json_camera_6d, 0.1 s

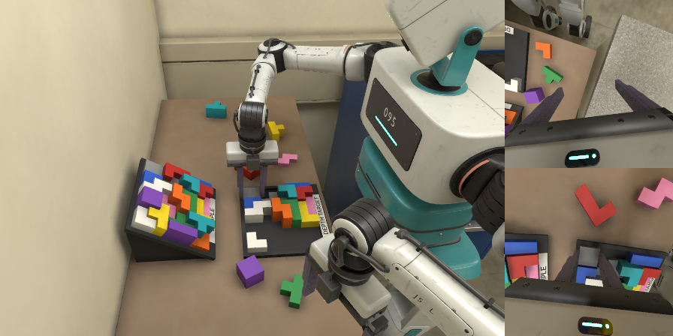R -2 68 1046, -1 74 67, 100 -4 6, 46. L 141 269 658, -1 74 67, 50 58 -64, 128. Base. Camera 778, 1 -74 -67
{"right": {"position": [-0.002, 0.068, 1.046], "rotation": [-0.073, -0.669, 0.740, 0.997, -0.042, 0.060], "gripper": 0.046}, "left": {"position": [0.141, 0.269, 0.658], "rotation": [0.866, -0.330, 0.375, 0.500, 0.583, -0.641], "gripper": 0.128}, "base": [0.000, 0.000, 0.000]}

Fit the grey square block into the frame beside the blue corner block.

{"right": {"position": [-0.002, 0.068, 1.047], "rotation": [-0.078, -0.669, 0.739, 0.997, -0.049, 0.061], "gripper": 0.061}, "left": {"position": [0.141, 0.269, 0.658], "rotation": [0.866, -0.330, 0.375, 0.500, 0.583, -0.641], "gripper": 0.128}, "base": [0.000, 0.000, 0.000]}
